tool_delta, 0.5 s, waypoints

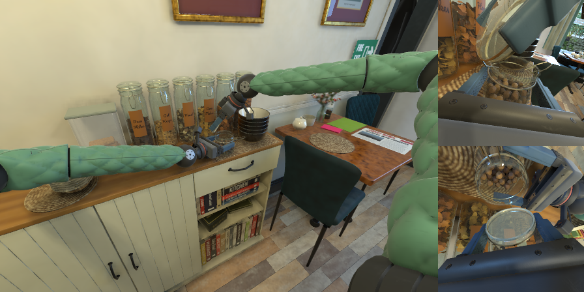R -12 327 730, -59 79 18, -29 0 -96, 86. L 22 406 715, 72 7 69, 69 0 -73, 88. Camera 464, 0 52 86, 100 0 0

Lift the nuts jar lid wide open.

R474500531500511500494 L499501501499499501490
